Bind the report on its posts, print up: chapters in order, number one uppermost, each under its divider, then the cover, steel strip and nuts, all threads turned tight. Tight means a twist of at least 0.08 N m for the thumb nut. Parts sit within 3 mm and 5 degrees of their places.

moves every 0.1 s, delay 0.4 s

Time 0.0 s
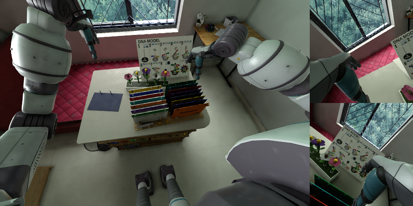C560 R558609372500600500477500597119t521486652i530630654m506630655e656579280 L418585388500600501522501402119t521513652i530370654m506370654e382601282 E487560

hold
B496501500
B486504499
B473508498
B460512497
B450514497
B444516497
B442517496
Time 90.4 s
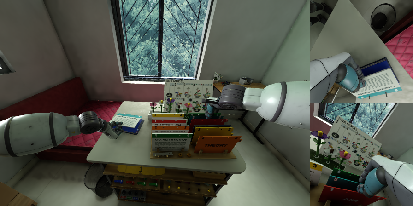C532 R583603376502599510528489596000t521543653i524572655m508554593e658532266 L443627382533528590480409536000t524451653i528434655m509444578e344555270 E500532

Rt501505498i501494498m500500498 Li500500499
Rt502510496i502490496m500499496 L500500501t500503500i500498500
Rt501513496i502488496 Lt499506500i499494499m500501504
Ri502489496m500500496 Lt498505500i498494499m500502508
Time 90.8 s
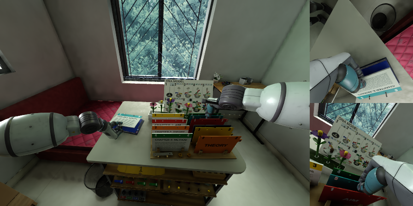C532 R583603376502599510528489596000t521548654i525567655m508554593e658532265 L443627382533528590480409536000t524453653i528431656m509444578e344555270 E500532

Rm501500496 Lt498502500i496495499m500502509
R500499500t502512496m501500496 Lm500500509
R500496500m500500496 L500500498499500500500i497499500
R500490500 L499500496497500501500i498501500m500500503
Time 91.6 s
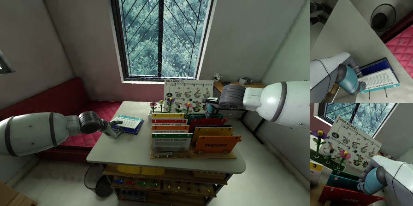C532 R583602376502599510528489596000t521549653i525565655m509554584e658532265 L443627382533529590480409537004t522458653i523423655m509446591e344555270 E500532

R500443500t502513496i502488495e498481497 L498499492491500502500i499498500
R499443500499500500500m500502499e496481500 L499498494493500502500
R495446501498502501500t502513495i502487495m500501499e494481504 L499491497i500499501
R490452502498504502500e489480511 L500481500499500500500
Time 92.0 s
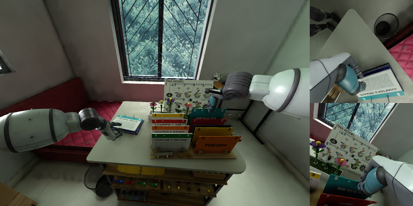C532 R583587376502599511527489596000t521549653i525565655m509554580e658527264 L441629378532541585483414548002t522458653i524425654m509446593e344552271 E500532

R478467503495510504500e481476522 L500474501501501498500
R465480505492515507500 L502469502503504495500
R454493508489519510500 L503473503507508489500
R449500509488522511500e460483545 L504480505511511484500
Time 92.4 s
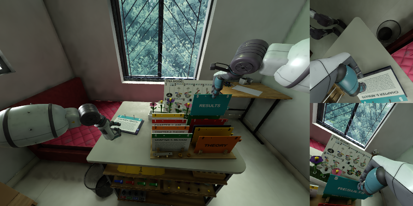C532 R582563376501600509530491595000t521550653i525566655m509556579e657519264 L441626375531549582485418555006t521461653i523422655m509446593e345550272 E500532

R451503508489521510500e461485540 L504486505513513481500
R456502506490519509500e464489534 L504488506513514481500
R460502505490518509500e467494530 L505490506513513482500
R462501505491517509500e468496527 L506491506513513482500
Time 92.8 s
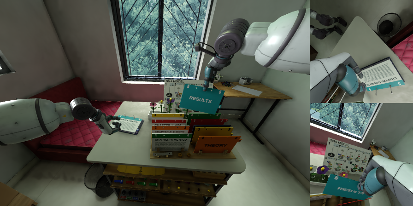C532 R565556378489599497552508585000t521550652i525566655m509556578e646510277 L443614376543539582480416551006t521461653i524422655m509446593e342548267 E500532

R462502506491517508500e470498524 L505492506513513482500
R460503506491518509500e469500524 L505491507514514483500
R457502506490519510500e468500523 L507490508516516484500
R454503505489520510500 L509489509517518485500
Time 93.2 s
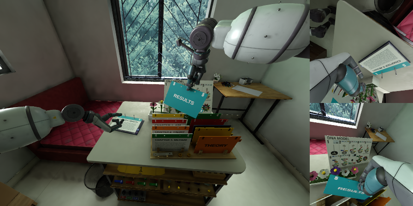C532 R546557380473595487571529564000t521550652i525566655m509556578e630506293 L446607378565510575466415541006t521461653i524422655m509446593e339553259 E500532

R451503505489521511500 L510487511519520486500
R450504506489522512500 L511486512521521487500
R450504506488522512500e468509519 L512485512521522487500
R453503505489521511500e471508516 L511486511519520488500
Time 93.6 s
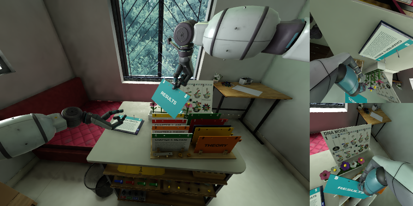C532 R527557383456588484580547537000t521550652i525566655m509556578e617505303 L450601380579479557454417533006t521461653i524422655m509446593e340566259 E500532

R460502504491518510500e477509513 L510489509515516490500
R471502502493513508500e486509508 L507493505510511494500
R485501501496507504500e493504503 L504495502506505497500
R494499500499503502500 L502497501
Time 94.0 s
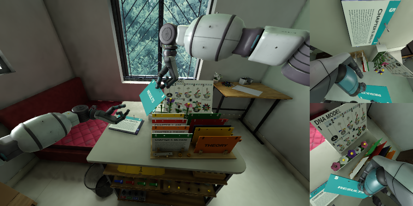C532 R504558385437577488577564500000t521550652i525566655m509556578e602509313 L455593384585451520448418524006t521461653i524422655m509446593e351581270 E500532

hold
L500500500500500500500
R501500500
hold
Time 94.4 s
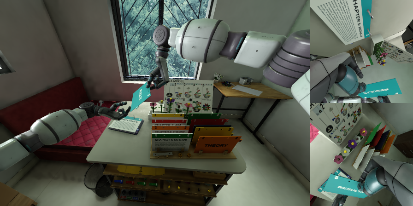C532 R492559386429570493570569482000t521550652i525566655m509556578e594511317 L457590385582443501444420521006t521461653i524422655m509446593e360586280 E500532

Rt503513496
hold
hold
L503497501
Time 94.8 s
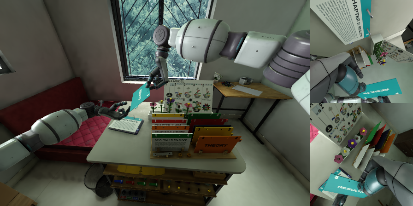C532 R492558386428569493569570481000t521550652i525566655m509556578e594511317 L457590385582443501444420521006t521461653i524422655m509446593e361587280 E500532

L506494503501500500500
L510490504502500500500
L513488504502500501500e503494507
L514488503502500501500e502493506
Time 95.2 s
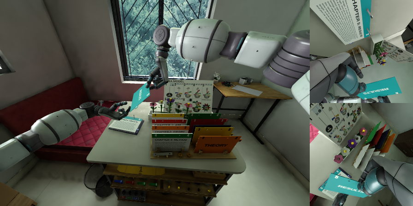C532 R492558386428569493569570481000t522550653i525566655m509556578e594511317 L457589385582443501444420521006t521461653i524422655m509446593e361587280 E500532

L513488502
L511491500
L507493500t500499501i500503500
L503497500t500496501i500506500
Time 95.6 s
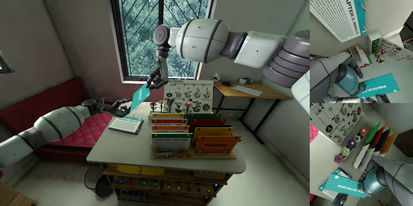C532 R492558386428569493569570481000t522550653i525566655m509556578e594511317 L462585386583444500445419519006t521461653i524422655m509446593e362585282 E500532

L501499500t501495500i501506500
Lt500494500i501506500
Lt500494500i501506500
Lt500495500i501506500
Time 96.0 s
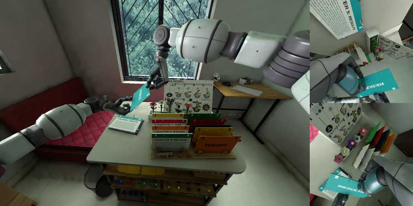C532 R492558386428569493569570481000t522550653i525566655m509556578e594511317 L466581387583444499445419518005t521461653i524424655m509446593e363584284 E500532

Rt502510497i501490496 Lt500494500
Rt501503499i501497499 Lt501495498i501507498
Rt500499500i500501500 Lt501487495i502514494m500500497
Lt502480492i503522491m500501496
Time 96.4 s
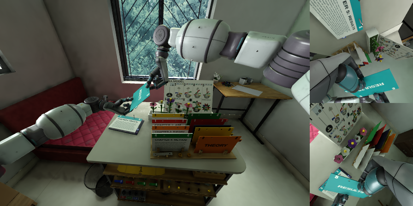C532 R492558386428569493569570481000t522550653i525566655m509556578e594511317 L466581387583444499445419518000t521453654i525431656m509446593e363584284 E500532

Lt503478491i504522490m500500496
Rt500499500i500501500 Lm500500496
Rt500497500i500503500 Lm500500496
Ri500504500 Lt503479492i504521491m500500496
